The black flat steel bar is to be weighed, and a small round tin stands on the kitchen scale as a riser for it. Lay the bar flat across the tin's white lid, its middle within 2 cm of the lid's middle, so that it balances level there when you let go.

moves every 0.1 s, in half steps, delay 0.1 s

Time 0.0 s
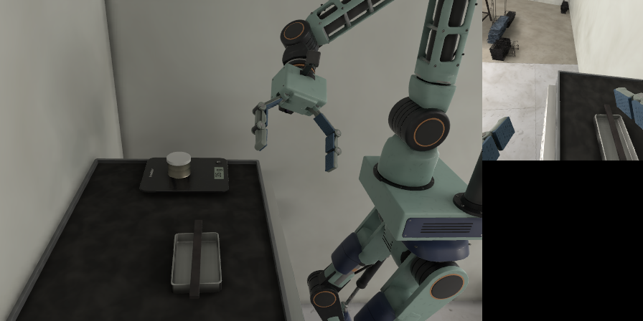C530 R531586398495556417409463481138e610503462

hold
R497500500
R489500501500500497500
R475502505500502494500
R458504507499504492500
R444508508499504489500
R433514512500504487500
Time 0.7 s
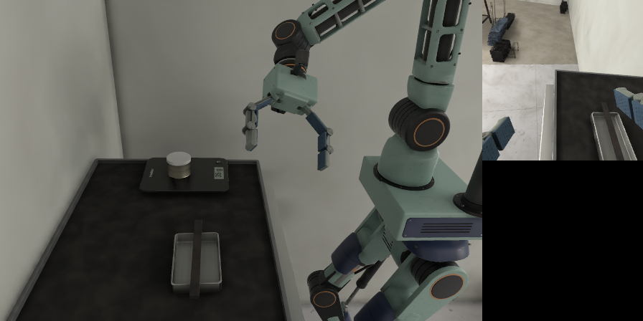C530 R526586399496556417407467482138e604503462

R422520515500506484500
R416526519500508482500
R415536523501508483500
R418542526501508483500
R424544525501508483500
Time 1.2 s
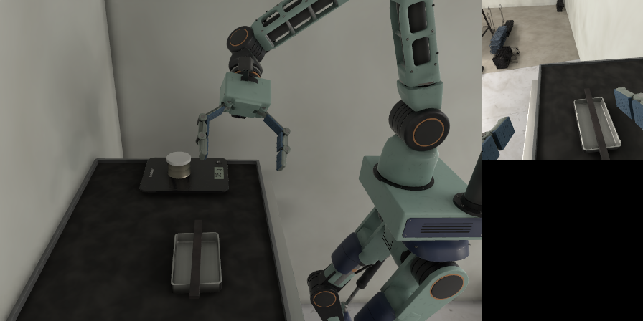C530 R505592403501557418403482487138e580509461

R433548524503506484500
R445546522502506486500
R455540520502506488500
R467532517502504491500
R478524510
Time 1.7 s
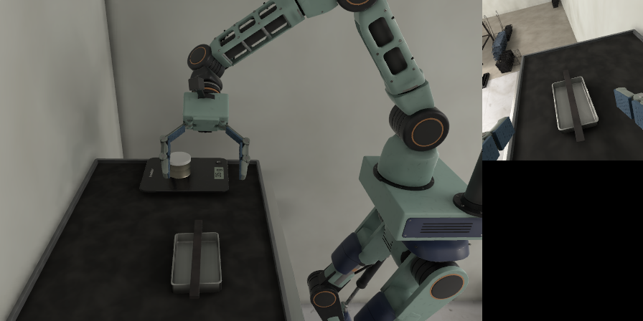C530 R487605409506558419400498491138e559520461

R491512505501502498500
hold
hold
R502512486500500500460
R503524471500500500460
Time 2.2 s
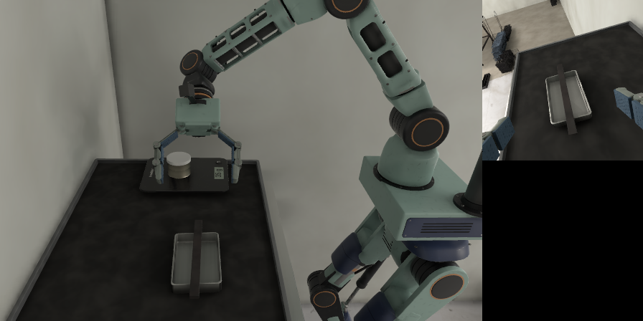C530 R484608411506559419400500493138e555523462

R502534463500500500460
R504540461499500502460
R504546461500502500460
R503548466500502500460
R502546476500500500460
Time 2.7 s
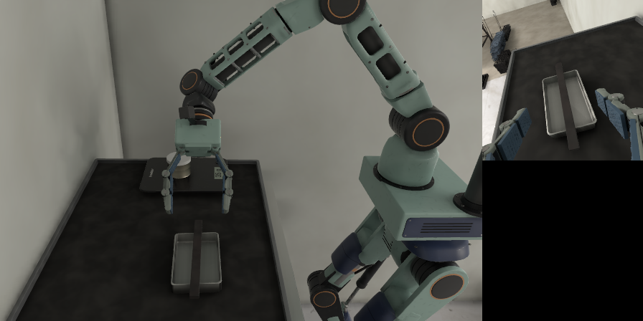C530 R485617401506558419400500493090e552526459

R503542484500500500464
R501532490
R501526496
R500518500
R500510500
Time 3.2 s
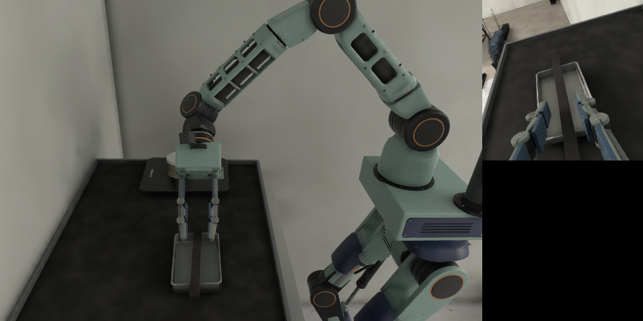C530 R486628397506558419400500493040e547530457

hold
hold
R500500500500500500460
hold
hold
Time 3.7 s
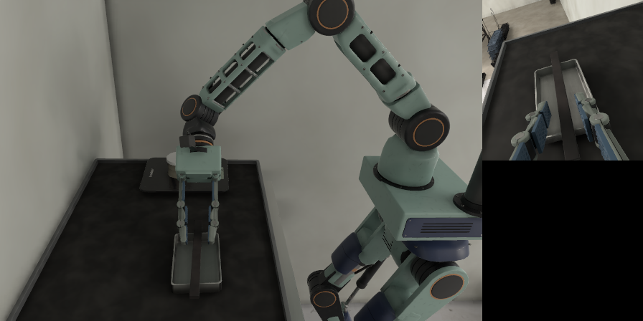C530 R486629397506558419400500493033e547531457

hold
hold
hold
hold
hold
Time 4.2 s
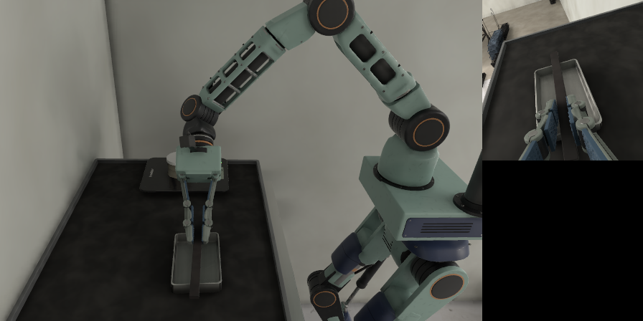C530 R486629397506558419400500493015e547531457

hold
hold
R499478504500506500500
R498454512500514500500
R497438531502520501500
R493436552500524500500
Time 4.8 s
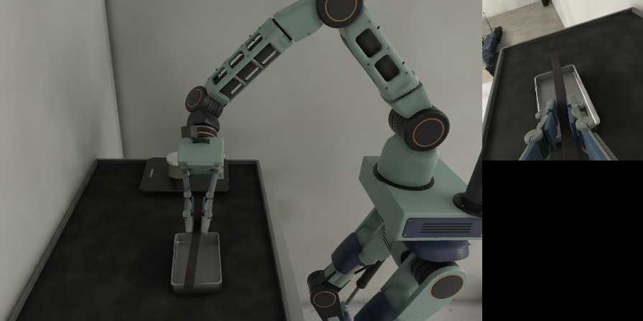C530 R485623399500559419400500500015e551527458

R491440573497526500500
R491450589497528500500
R490464596500530500500
R490474599500530500500
R489484600498528499500
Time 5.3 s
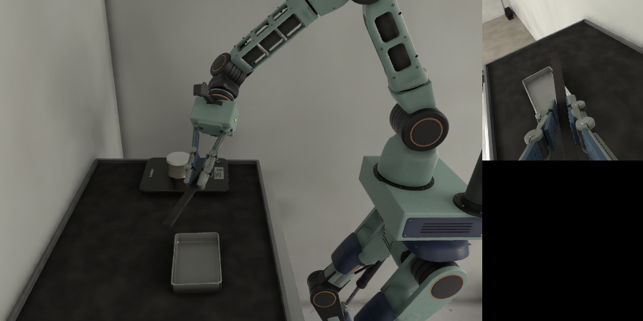C530 R482609424475558423405500530015e567515465

R489490603498528499500
R489496603500530500500
R488500605500530500500e513494513
R488508605500530500500
R489514600500528500500
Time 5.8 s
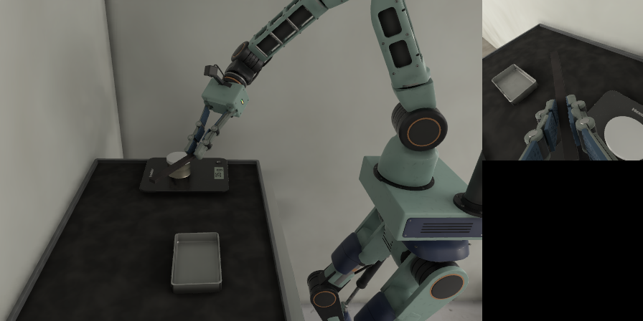C530 R479608450457558431415500553015e571513470

R491518592500528500500
R494520579500524500500
R495520559502518501500
R497516541502512501500
R499510520500508500500
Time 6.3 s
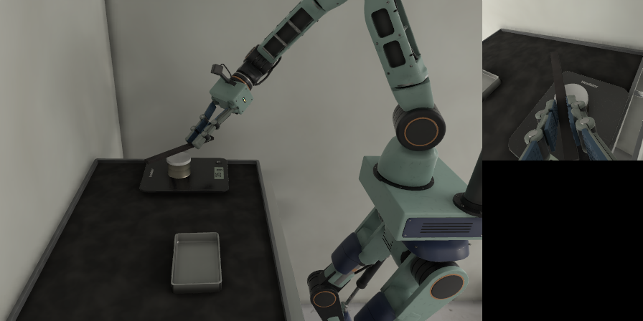C530 R477614472443558442429500570015e570514475

hold
hold
hold
R500498500
hold
R497504500
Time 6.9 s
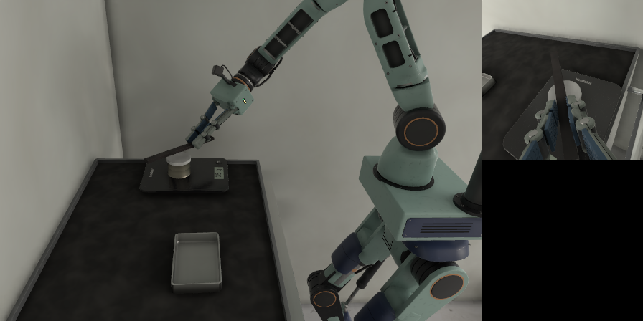C530 R477614473442558444431500572015e570514475

R493514496
R491518495
R493518496
R496514499
R500508500
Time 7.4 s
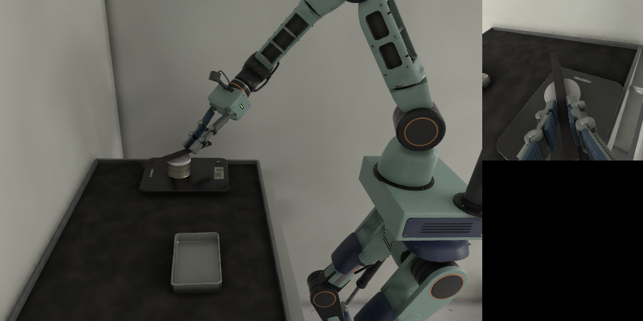C530 R475618472442558443430500572015e566516476

R500504500
hold
hold
R500500500500500500512
hold
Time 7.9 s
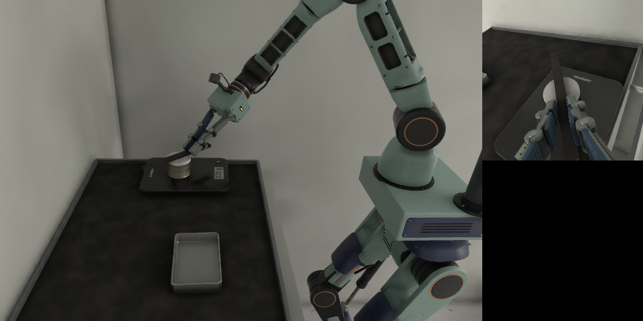C530 R475619472442558443430500572015e565517476

hold
hold
R502498501500500500540
R503482503500500500540
R508462506500500500540
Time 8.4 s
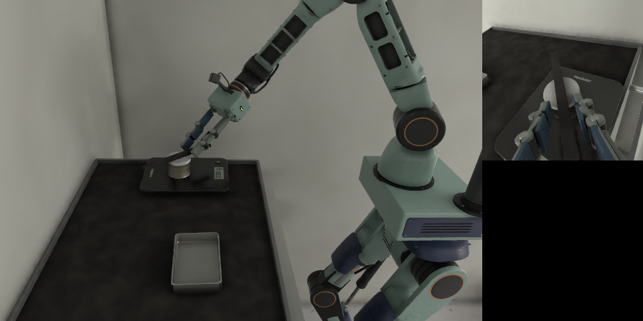C530 R475619472442558443431500572039e566517476

R521436518500500500540
R534422531500500500540
R537430536500500500533
R531452531
R517476517
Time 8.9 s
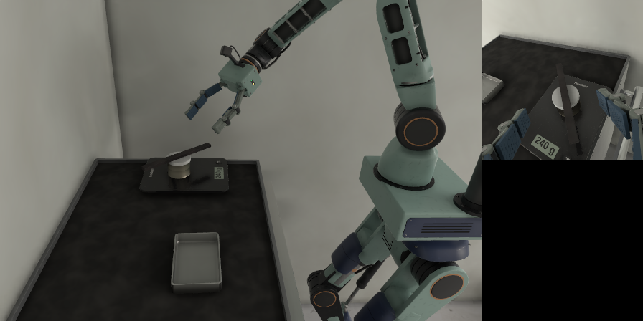C530 R482602479441558444431500572106e577510475

hold
hold
hold
hold
hold
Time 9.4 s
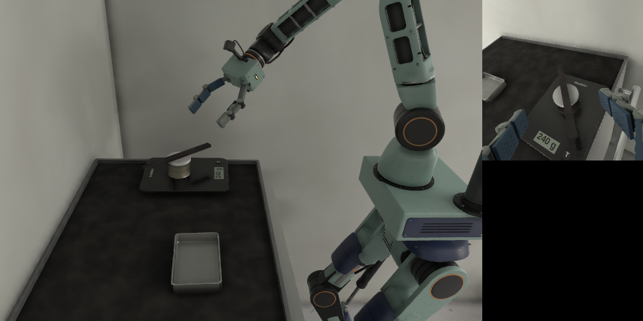C530 R483600481441558443431500572105e580510475

hold
hold
hold
hold
hold
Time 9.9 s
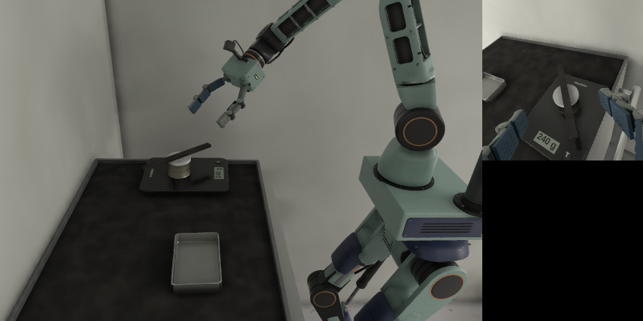C530 R483600481441558443431500572105e580510475

done
